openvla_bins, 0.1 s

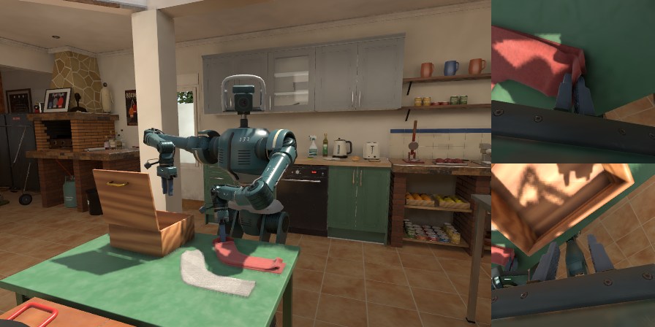R -362 133 1321, 1 99 13, -68 -9 73, 43. L -98 329 1232, 9 98 -19, -22 20 95, 6. Base. Camera 498, -1 -99 -13

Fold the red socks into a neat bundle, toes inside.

128 128 128 128 128 128 100 128 126 127 131 127 129 11 128 128 128
